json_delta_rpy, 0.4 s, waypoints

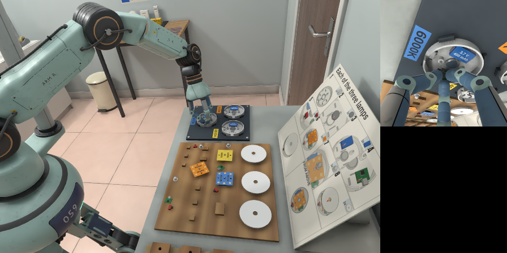R 410 420 32, 21 -32 -92, 98 9 19, 7, tips 0 -11 147, 10 6 147, -10 7 147. Base. Camera 592 -345 617, -24 75 -61, 97 20 -14

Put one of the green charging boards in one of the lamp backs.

{"arm": {"position": {"x": -0.1, "y": 0.0, "z": -1.0}, "rotation": {"roll": 0.3, "pitch": -0.4, "yaw": 0.0}, "grip": 0.10, "thumb": {"thumb_x": 0.0, "thumb_y": -4.1, "thumb_z": 0.0}, "index": {"index_x": 3.0, "index_y": 1.0, "index_z": -1.3}, "middle": {"middle_x": -3.1, "middle_y": 1.0, "middle_z": -1.1}}}
